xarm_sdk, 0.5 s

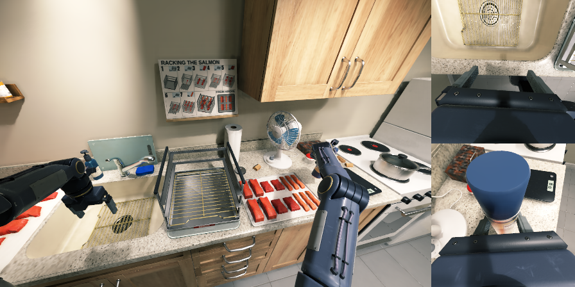R 617 -728 345, 32 -63 -70, -89 -45 -1, 53. L 458 399 358, 1 0 -100, 0 -100 0, 110. Base. Head -8 32. Camera 63 -14 888, 84 -12 -53, -14 -99 0
right.set_servo_cartesian([617.2, -727.5, 345.0, -179.4, -45.4, -63.7])
right.set_gripper_position(412)
left.set_servo_cartesian([457.5, 399.5, 357.6, 179.8, -0.3, 0.1])
left.set_gripper_position(850)
base.move(0.0, 0.0, 0.0)
head.move(-7.9, 32.1)

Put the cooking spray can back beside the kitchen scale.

right.set_servo_cartesian([617.4, -725.8, 346.7, -179.5, -45.6, -63.6])
right.set_gripper_position(338)
left.set_servo_cartesian([457.6, 400.8, 357.6, 179.6, -0.3, 0.2])
base.move(-0.1, -48.9, 0.1)
